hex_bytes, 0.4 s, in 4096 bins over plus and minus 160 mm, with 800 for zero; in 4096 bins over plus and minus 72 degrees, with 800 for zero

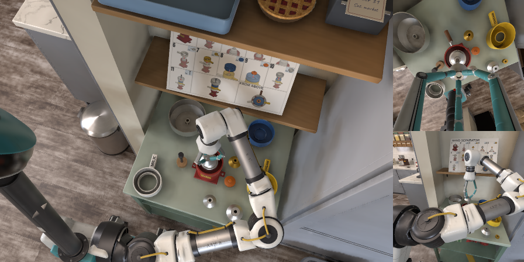R 38 1217 386, -1 100 -1, 29 -1 -96, 18, tips 0 -14 198, 14 9 199, -14 8 199. Base. Camera 1474, 0 93 38, 100 0 0

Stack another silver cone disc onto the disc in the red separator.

87D79A886800800800FAB800800800800800800800800800800800800
